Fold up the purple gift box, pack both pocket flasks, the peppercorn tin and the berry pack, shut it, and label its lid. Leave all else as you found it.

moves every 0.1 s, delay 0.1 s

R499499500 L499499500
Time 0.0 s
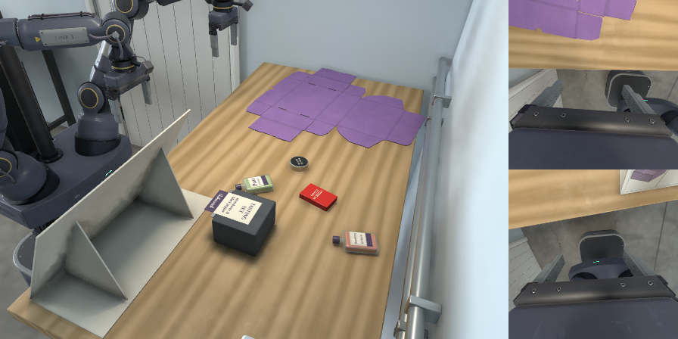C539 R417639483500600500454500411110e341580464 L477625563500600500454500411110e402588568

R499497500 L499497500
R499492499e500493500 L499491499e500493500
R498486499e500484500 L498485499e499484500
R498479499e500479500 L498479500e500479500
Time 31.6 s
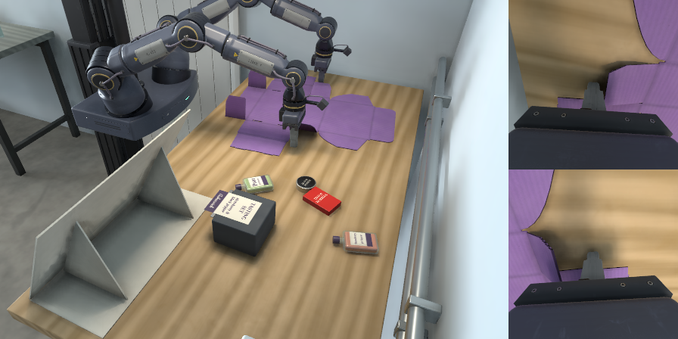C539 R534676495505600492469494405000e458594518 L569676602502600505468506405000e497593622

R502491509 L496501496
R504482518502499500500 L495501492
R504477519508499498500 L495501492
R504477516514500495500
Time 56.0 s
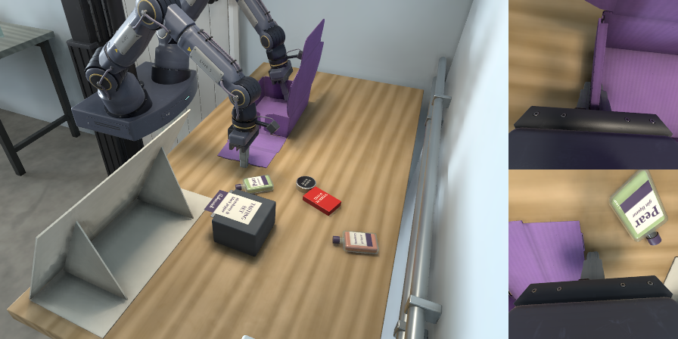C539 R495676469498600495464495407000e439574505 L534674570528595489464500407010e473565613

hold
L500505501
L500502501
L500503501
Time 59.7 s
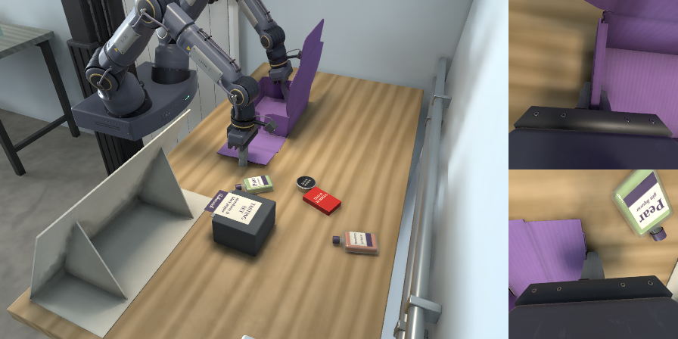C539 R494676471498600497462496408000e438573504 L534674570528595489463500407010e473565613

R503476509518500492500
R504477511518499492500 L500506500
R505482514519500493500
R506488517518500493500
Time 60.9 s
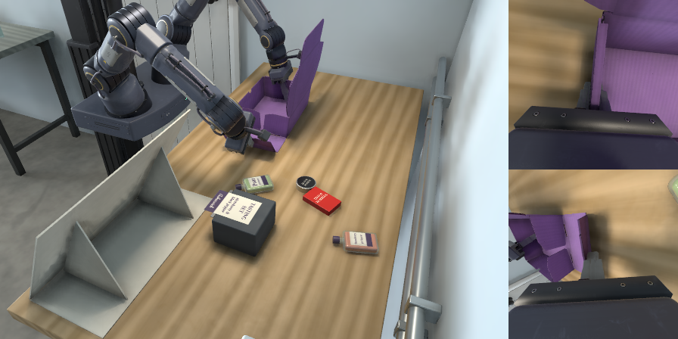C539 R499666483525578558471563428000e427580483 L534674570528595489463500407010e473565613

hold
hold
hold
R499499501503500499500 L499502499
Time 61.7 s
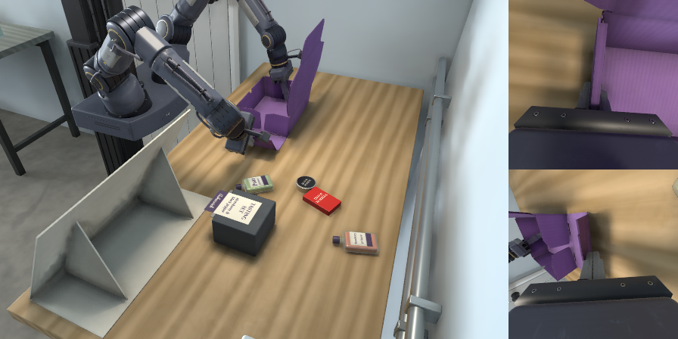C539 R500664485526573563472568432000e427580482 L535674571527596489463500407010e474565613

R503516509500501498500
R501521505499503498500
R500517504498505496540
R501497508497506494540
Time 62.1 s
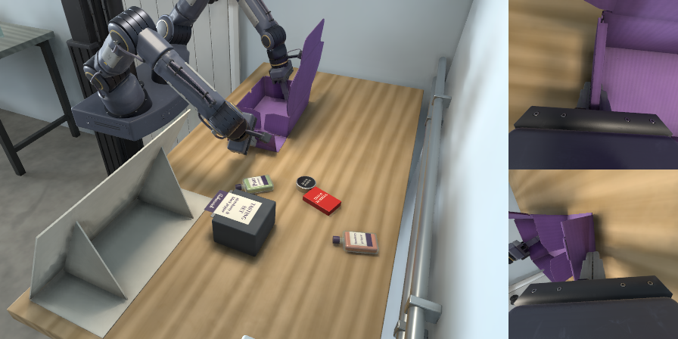C539 R501670488530573561472568432000e427581481 L535674571527596489463500407010e474565613

R504477513496507494540
R507468520491506496540
R508470525486504499540
R510476529484502503540
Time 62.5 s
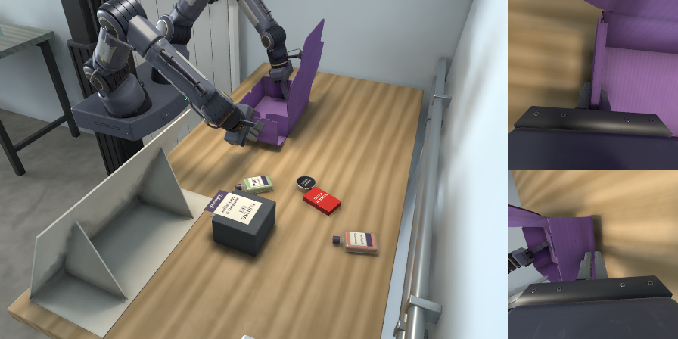C539 R504661493541576550471563428020e420569490 L535674571527596489463500407010e474565613

R509484527485501505540
R505491516490500504537
R501497506
hold
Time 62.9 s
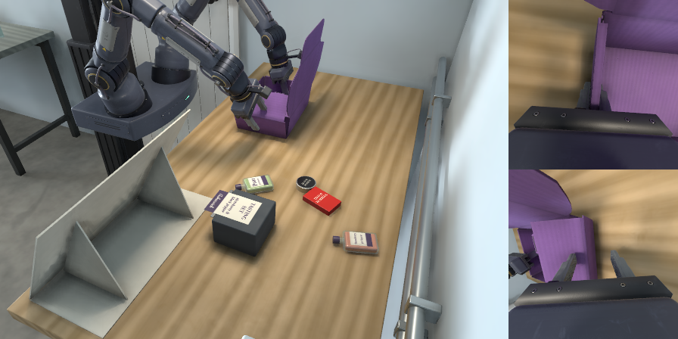C539 R507655502537586536467548419078e421563499 L535674571527596489463500407010e474565613

hold
R505506517506500497490
R511511531511499495482
R510507530
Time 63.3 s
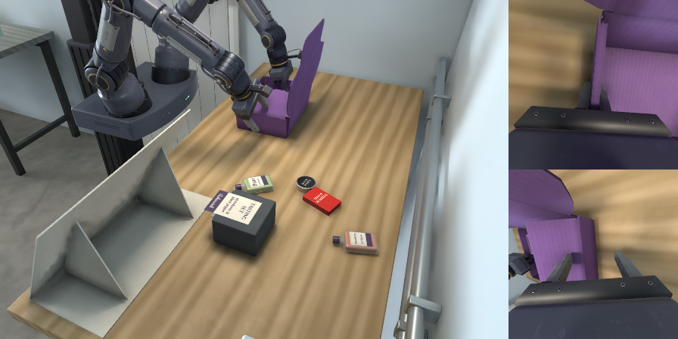C539 R510657509541581543469557423077e423565497 L535674571527596489463500407010e474565613

R507500523500500501500
R506500520492500504500
R505503516486500505496
R504505512482500505500
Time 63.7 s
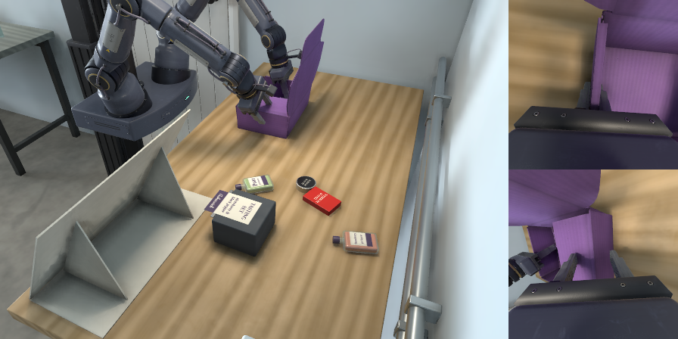C539 R512657516538584538468551420056e426563504 L535674571527596489463500407010e474565613

R503507508480501504490
R501509504480502503500
R501512504481502502480 L499505499
R500519502482501503500
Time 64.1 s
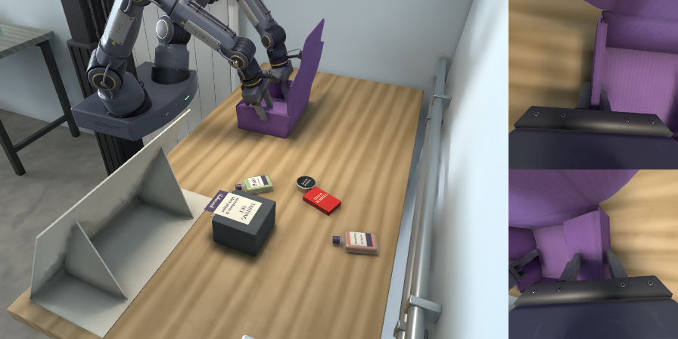C539 R513659517534593512463525410044e430560521 L535674571528596489463500407010e474565613

R500523504483500503490
R499524502487500502483
R498521499492500500490
R498520500497499500492
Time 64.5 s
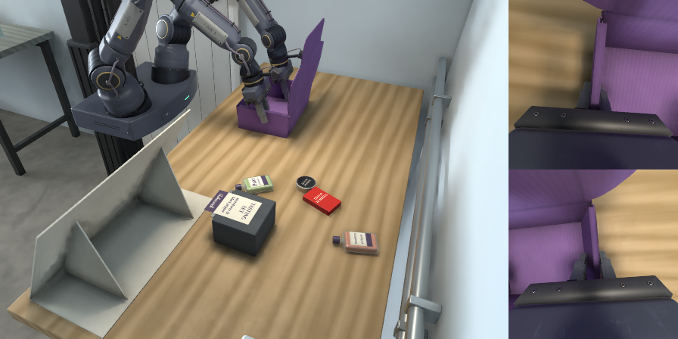C539 R512666515530595489462501408016e435562533 L535674572527596490463500407010e474565614

R497516498
R498512497
R499506497
hold
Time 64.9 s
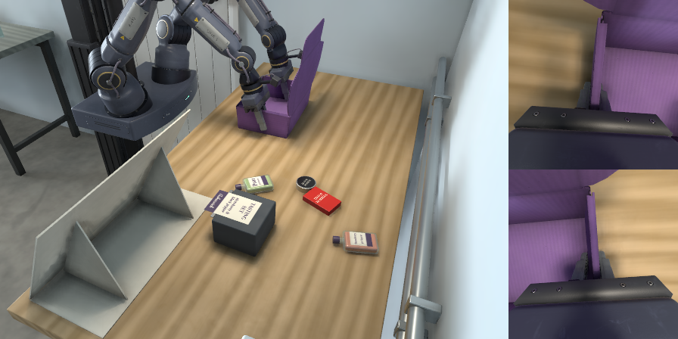C539 R511672514530595488463500407009e437564532 L535674571527596489463500407010e474565613

R500502501
R500507500
R499512500
R499515500
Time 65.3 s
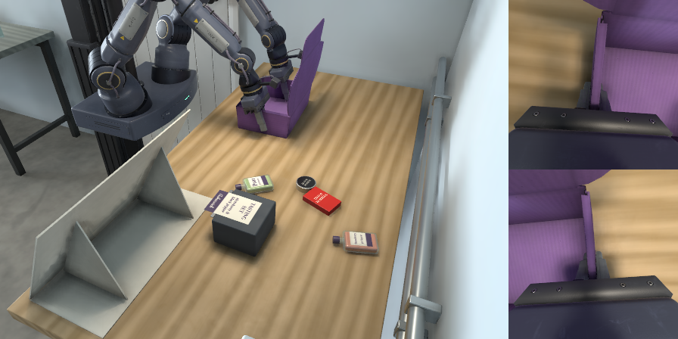C539 R511673513530595488463500407009e437564532 L535674571527596489463500407010e474565613

R499516501500500500496
R499518500
R499518500
R499519500500500500508
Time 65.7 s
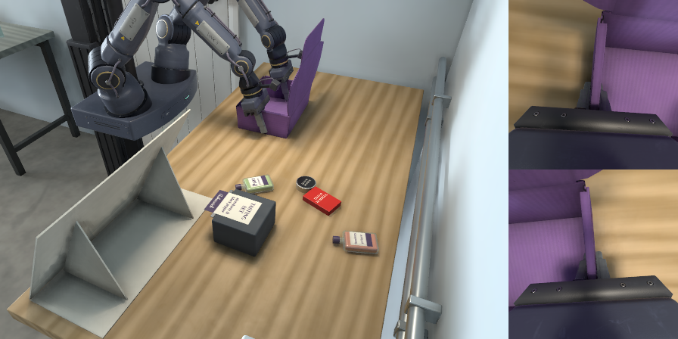C539 R511674514530595488463500407010e439565532 L535674571528596489463500407010e474565613

hold
R500519500
hold
hold
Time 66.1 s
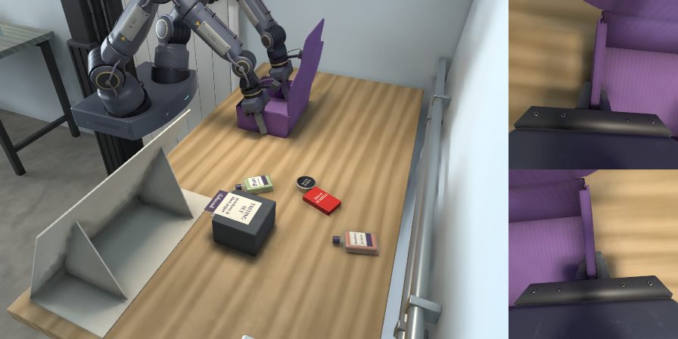C539 R511674514528595488463500407010e439566532 L535674571528596489463500407010e474565613

hold
hold
R500509500499500499504 L499502498499500499497
R500501499 L500498498
R506494492499501498500 L506492491499500498500
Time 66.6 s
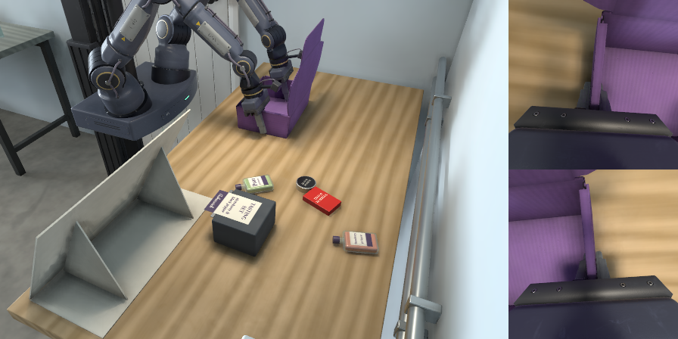C539 R511674514527596489463499407010e438565532 L535674571527596489463500407010e473565614

R512488484499502498500 L512486482
R513488479 L515487477500501500500
R514492479499502500500 L516492476
R515497478499502500500e511510494 L517496476500501500500
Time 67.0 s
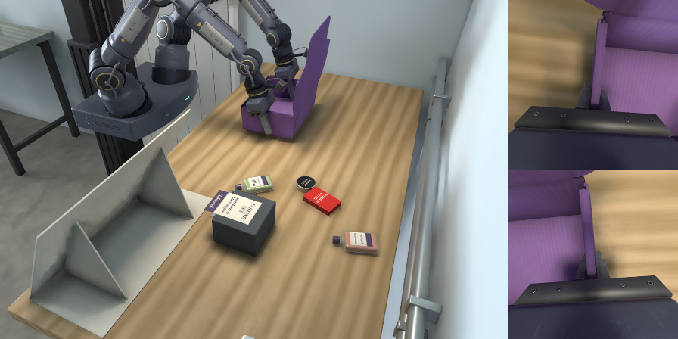C539 R517670505528595488461500408009e440567527 L541670563528595489462501408009e476568610

R515500477e513512493 L517499475
R515505478 L516504476499501500500
R513509482499502499500 L514509480
R508510490 L509510488
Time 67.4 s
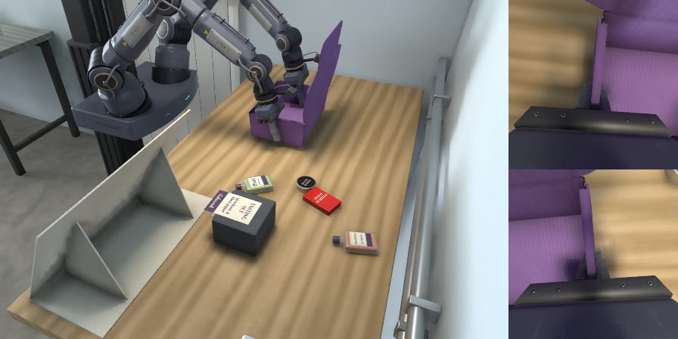C539 R523673496528595488460500409009e445572523 L549672553528595488460500408009e481575603

R502508497499501500515 L502507496500500500511
R500503501499501500511 L499502500
R499503501 L499501500
L499500499499500499500
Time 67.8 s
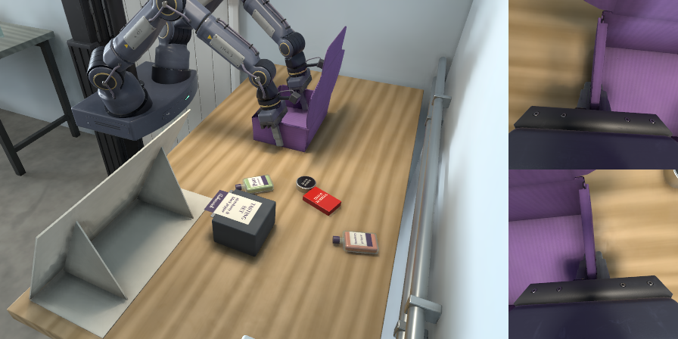C539 R524674495527596487459499409009e446574522 L549674552528595488460500408015e482577602

L499501500
hold
hold
hold
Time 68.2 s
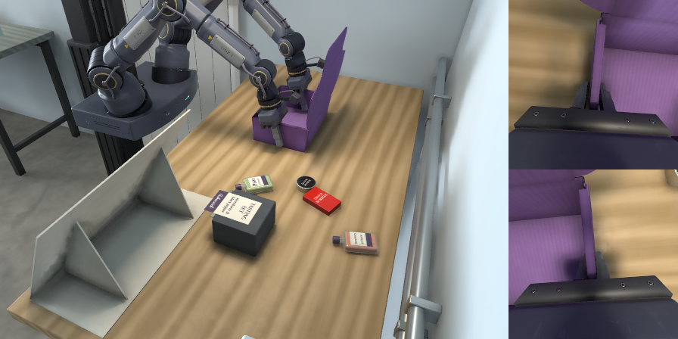C539 R524674495526596488459499409013e446574522 L550674551528595487460500408020e482577602

R499502501499500498500
R499503501
R499502501499501499515 L499500501500500499515
R499496501 L499494501
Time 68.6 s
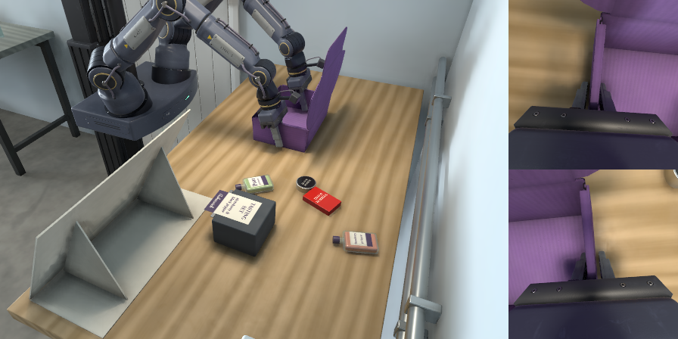C539 R524674495527595487459499409020e446574523 L549673551528595487460500408020e482577602

R499487501 L499485501
R499468500 L499468501
R497454501 L498454502501501500500
R488449502501502502500 L496450507502506500500
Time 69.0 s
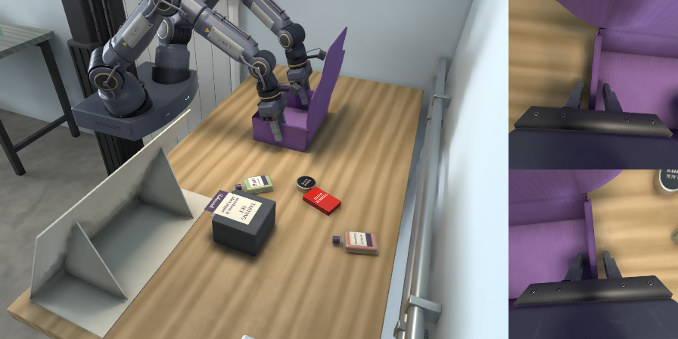C539 R524662495528595487459499409035e441568524 L549661552528595488459500409035e478572605

R477454501503505505540 L494455515504513500500
R460468503505509506540 L489467530506523499500
R445485505505510508531 L485481542508531499525
R438492505505511509500 L483487548509535499500
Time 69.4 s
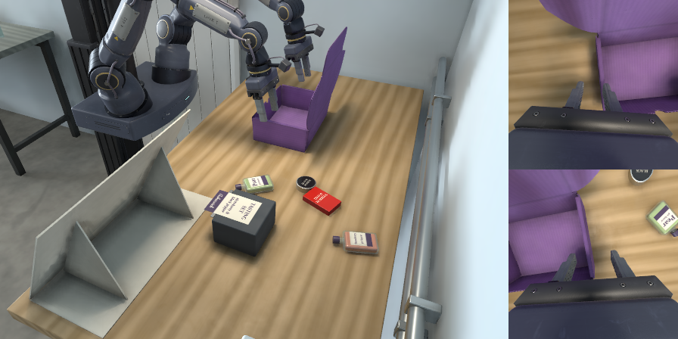C539 R507648497518598490449501414078e428558524 L545646564526596487432508427035e473563619

R437495505506511509500 L482491548510535499500
R437496505506511509500 L482492549510535499500
R438495505506510509500 L482492549509535499500
R436495505504508507500 L482492550509535499500
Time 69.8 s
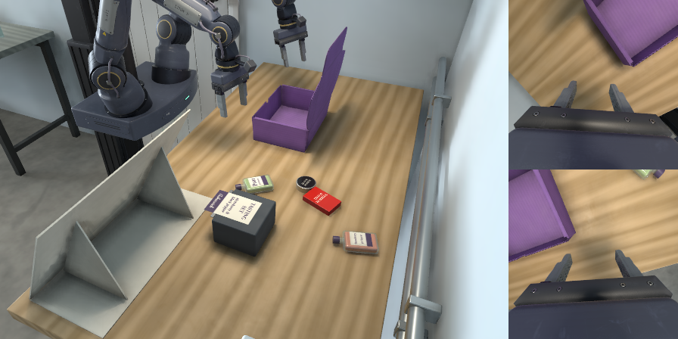C539 R480645499504600497435501424080e411550522 L538642586521597488405517475060e466558636

R442495505503505505500 L483492548510535499500
R464497503 L483491549510535499500
R488500501 L483492549509533499500
R498501500 L483492550506522499500
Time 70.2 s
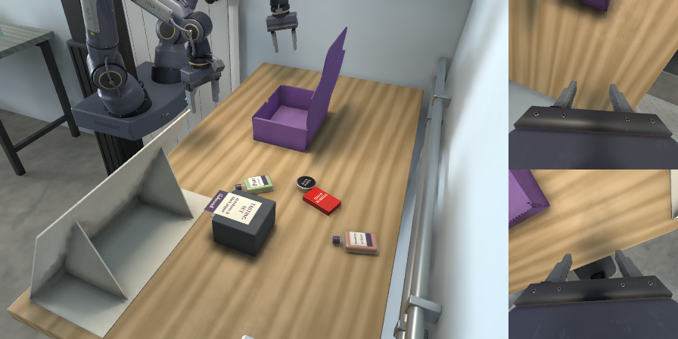C539 R464644501500600500432500427080e398547519 L531639607518598492406519528060e456555648

L483492547503510500500
L489494527
L496498509
L500500500
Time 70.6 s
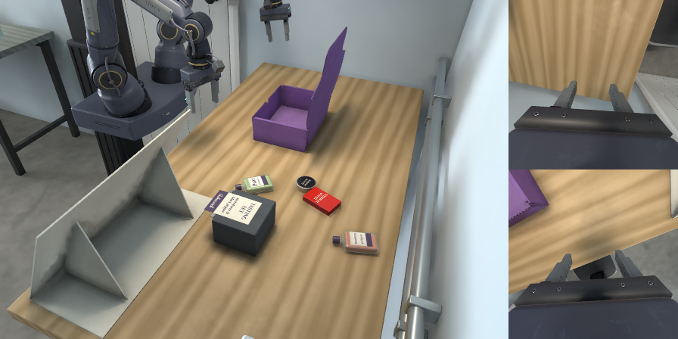C539 R464644501500600500432500427080e398548519 L526637620517598493409519536060e448553653

hold
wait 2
R498499499
hold
hold
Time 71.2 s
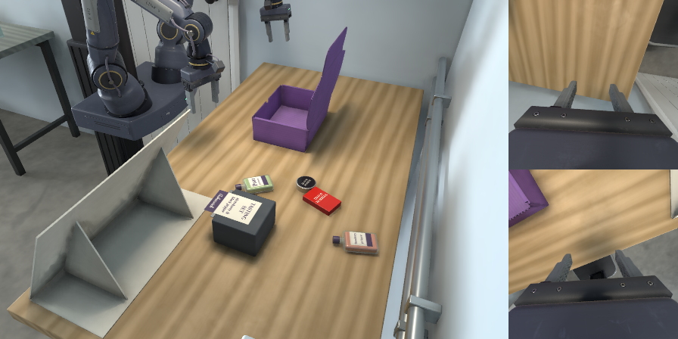C539 R464644500500600500432500427080e398548519 L527637620517598493409518536060e448553652

hold
R499498500e501499504 L499498500
R499493500e501494504 L499493500e499495500
R499487500e501487501 L499486500e499487500
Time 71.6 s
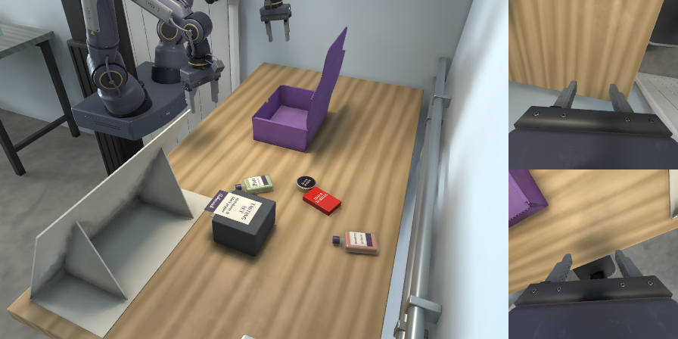C539 R464643500500600500432500427080e398547520 L527636620517598493409518536060e448552652

R499481500e501481500 L499480500e500481501
R499476500e499479500 L499476500e499479501
R499474500e498479500 L499475501e499479500
R499476500e499480500 L499475500e499479500
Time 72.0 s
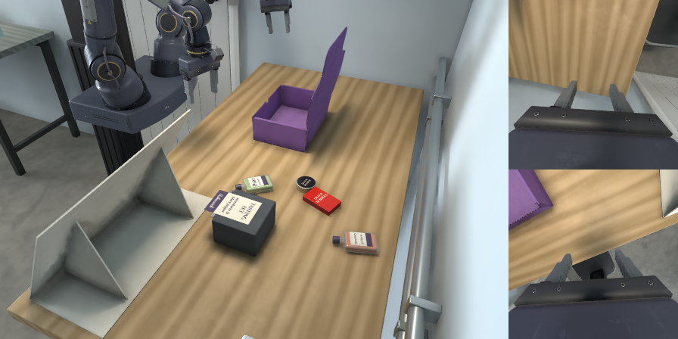C539 R464633500500600500432500427080e397538520 L527626620517598493409519536060e448543653

R499479500e500480500 L499478500e500480500
R499480500e501480500 L499480500e500480500
R499479500e501479500 L499479500e500479500
R499479500e501479500 L499480500e500479500
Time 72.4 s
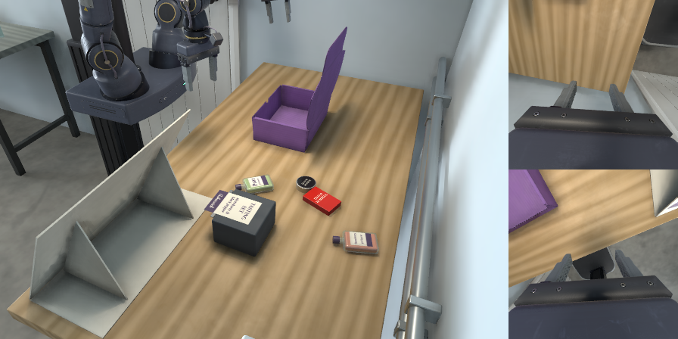C539 R464624500500600500432500427080e397529520 L527616620517598493409519536060e447534653

R499480500e501480501 L499480500e500480500
R499480500e500480500 L499479500e500480500
R499480500e501480500 L499479500e500480500
R498480500e501480501 L499480500e500480500
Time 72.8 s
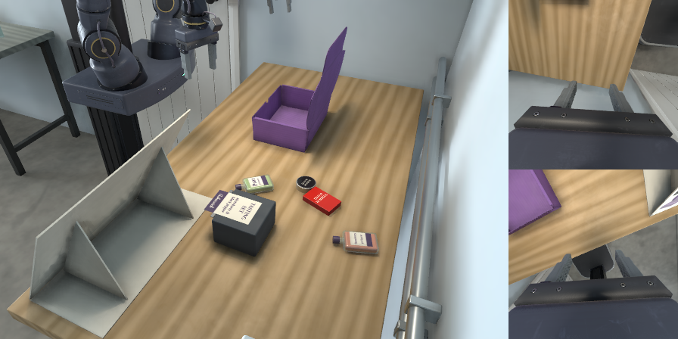C539 R464615500500600500432500427080e397520519 L527607620517598493409519536060e448525653

R499480500e501480501 L499480500e500480500
R499483500e502481500 L498483500e501481500
R499488500e504482501 L499488500e502482500
R499495500 L499495500
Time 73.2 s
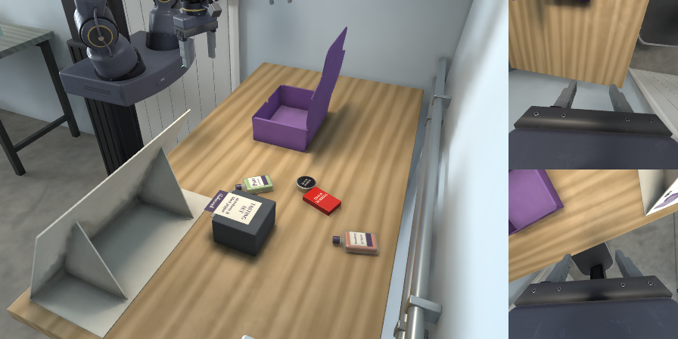C539 R464608500500600500432500427080e398511520 L526600620517598493409519536060e448517652

hold
hold
hold
hold
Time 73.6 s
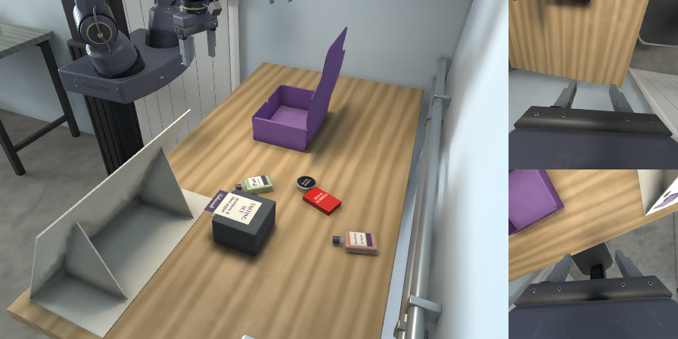C539 R464608500500600500432500427080e398511520 L526600620517598493409518536060e448516652

hold
B506499500
B516498499
B527496498
L502501498500500500500 B537495498
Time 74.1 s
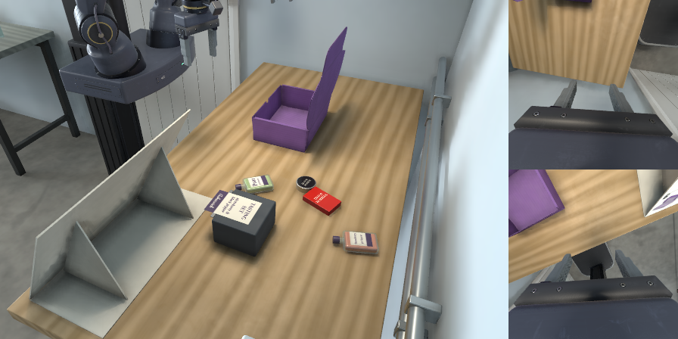C539 R467607498500600500432500427080e404511517 L530600618517598493409519536060e454516649

B547494497
B554492496
B560491496
B564491497
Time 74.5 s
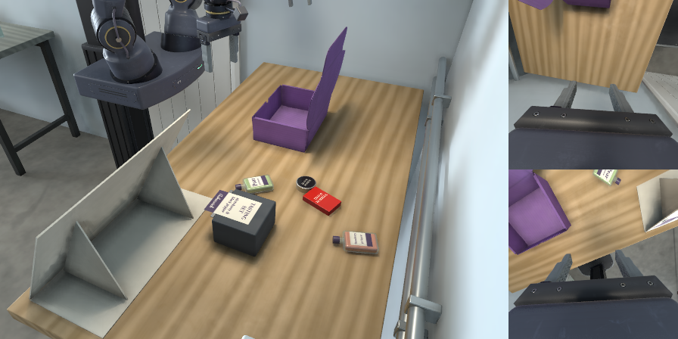C539 R486607486500600500431500428080e423511505 L550600605517598492409519537060e475516637

B564491496
L498498501 B564491496
B561492496
B557493497
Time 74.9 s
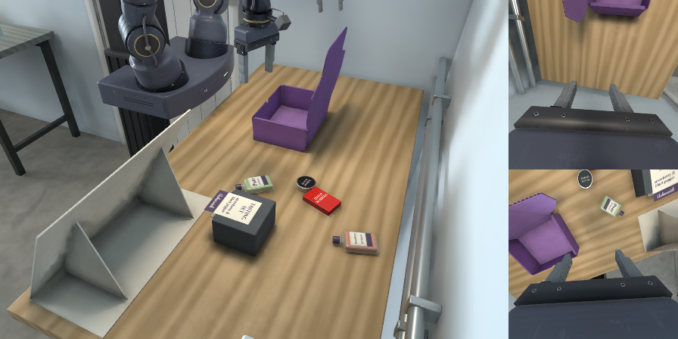C539 R512608469500600500430500428080e447511490 L578600587517598492410519538060e500516621

B549493497
B540494497
B531496498
B520497499
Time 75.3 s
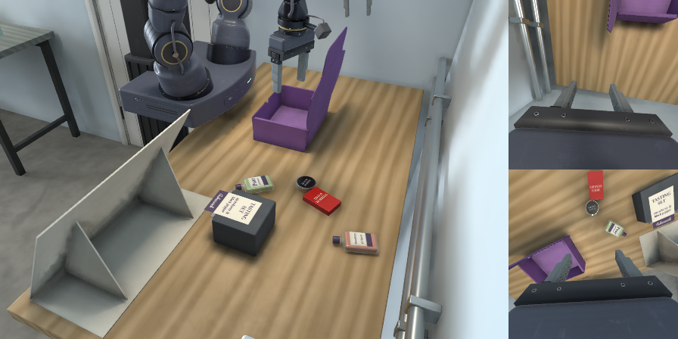C539 R528608458500600500430500429080e462511480 L594600576517598492410519539060e516516612

B510499500
hold
hold
hold
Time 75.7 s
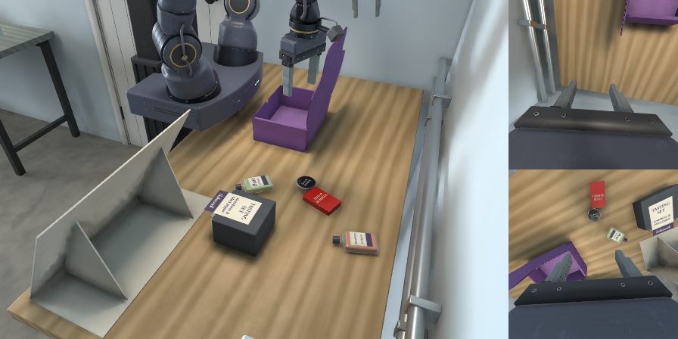C539 R529607458500600500430500429080e464511479 L596600575517598492410519539060e518516610

hold
hold
hold
hold
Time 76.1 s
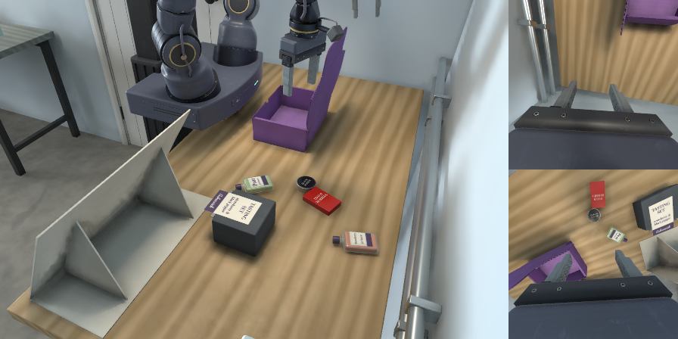C539 R530608457500600500430500429080e464511479 L596600575517598492410519539060e518516610

R508517488
R516535477
R516545477
R511549483
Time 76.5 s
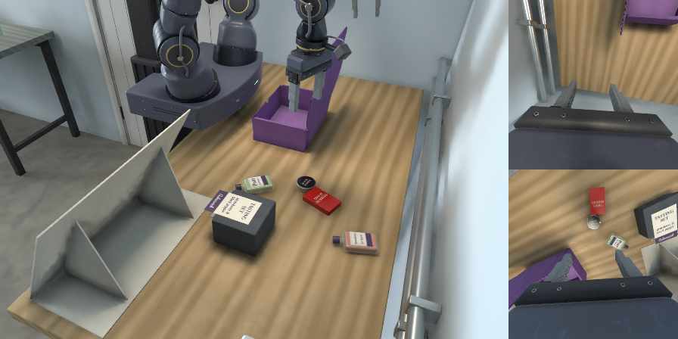C539 R535621450499600500430499429080e479515478 L596600575517598492410519539060e518516610

R507552489
R504554493500499499500
R503555495
R503552495
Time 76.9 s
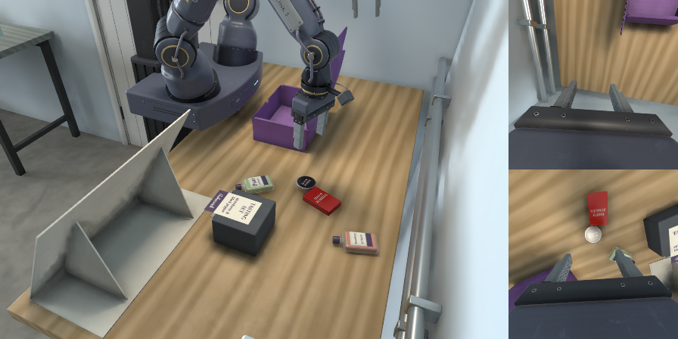C539 R538647446499600500430500429080e496525473 L596600575517598492410519539060e518516610

R502531497
hold
R499499501
hold
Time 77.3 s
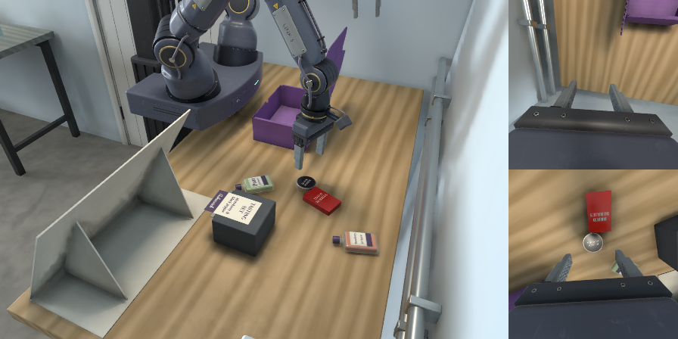C539 R538653446500600500430500428080e501530470 L596600575517598492410519539060e518516610

hold
hold
hold
R500499500
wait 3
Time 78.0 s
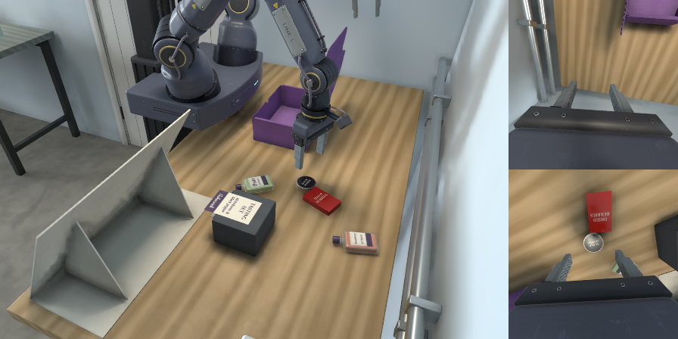C539 R539653445500600500430500428080e501530471 L596600575517598492410519539060e518516610

R499520500
R499541500
R499545499
R499537500
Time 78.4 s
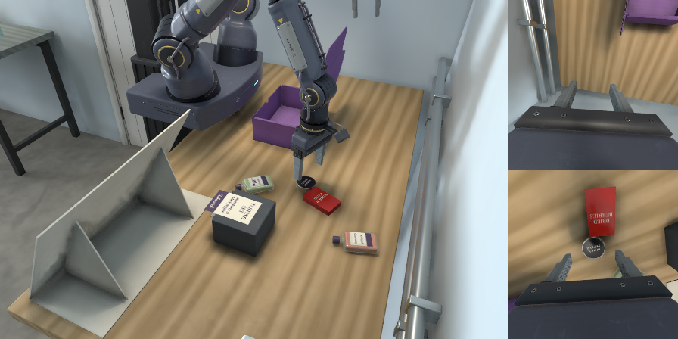C539 R539668445499600500430500428080e508539467 L596600575517598492410519539060e518516610

R499527500
R499518500500500499468
R499509500
R499504500500500500500
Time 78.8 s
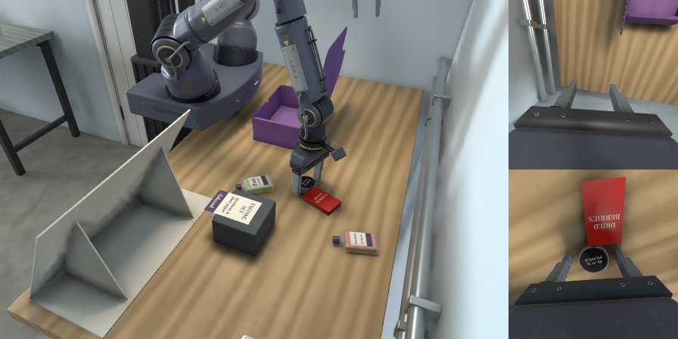C539 R539676445500600500430500428080e512545464 L596600575517598492410519539060e518516610

hold
hold
hold
hold
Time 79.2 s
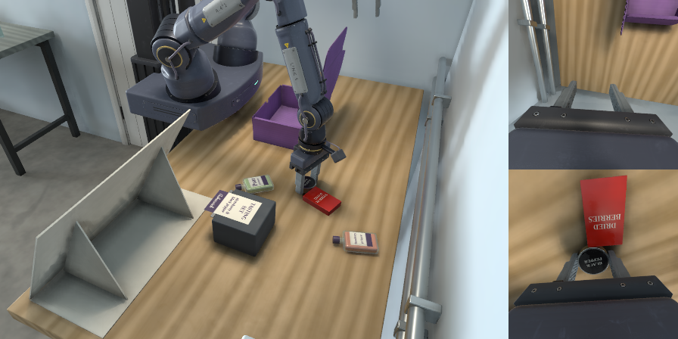C539 R539676445500600500430500428053e513546464 L596600575517598492410519539060e518516610

hold
R499499500500500500494
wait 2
R499486500
R499470500
R498452501
R496440499
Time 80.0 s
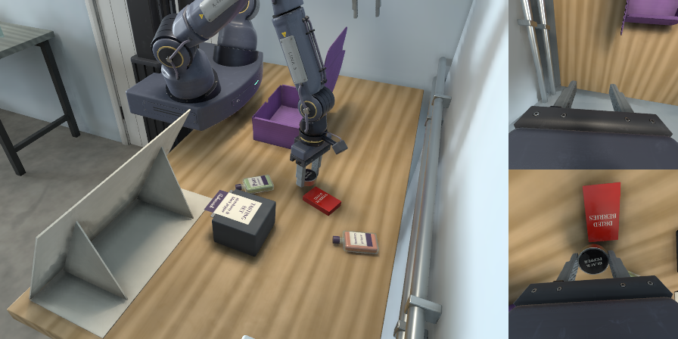C539 R538663445500600500430500428053e506536467 L596600575517598492410519539060e518516610

R489436495500498500500
R480438491500496500500e455464510
R471441494500495501500
R469447504500495501500
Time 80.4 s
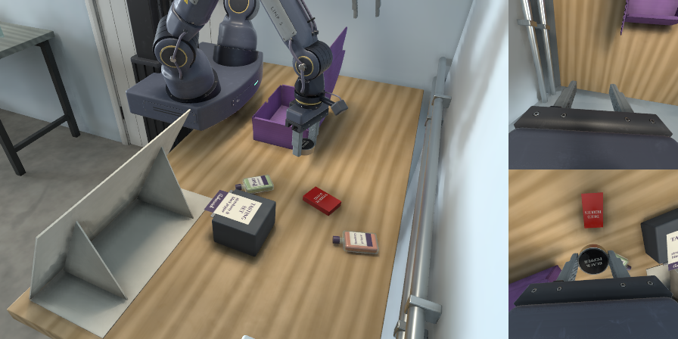C539 R529633443501600500434500424053e486520472 L596600575517598492410519539060e518516610

R477457527500495501500
R488468549500495501500
R496474561500495501500
R499477564500495500500
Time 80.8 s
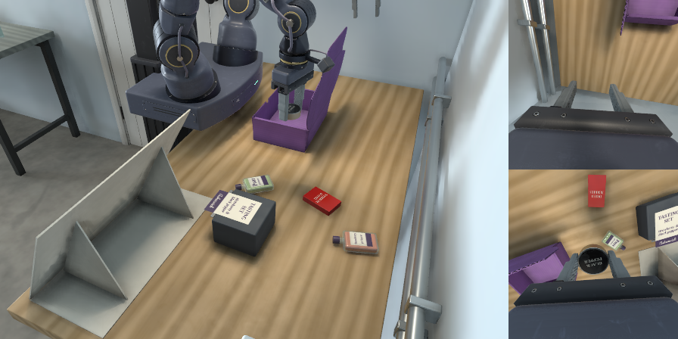C539 R525621461500600500440500420053e467512479 L596600575517598492410519539060e518516610

R499478563501495500500
R499478564501494500500
R499478564500495501500
R499478564500495500500
